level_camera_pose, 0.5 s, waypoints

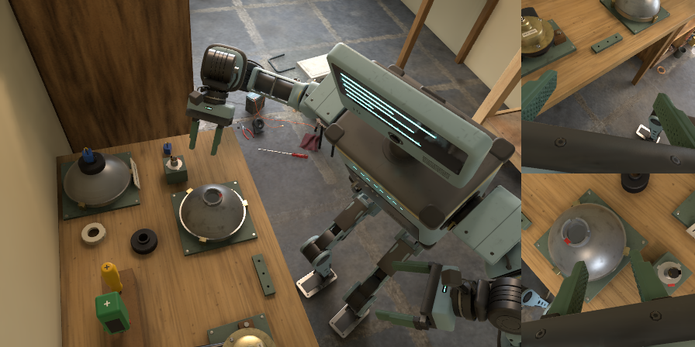R -80 773 693, -16 82 -54, -96 -1 27, 48. L 328 745 316, -72 60 35, 47 5 88, 110. Base. Camera 1807, 7 78 62, 100 -9 0
R480693423484582446404499527048 L582686329428560535547505588110 B500500500

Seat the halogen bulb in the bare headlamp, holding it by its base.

R456708434476591467419500559048
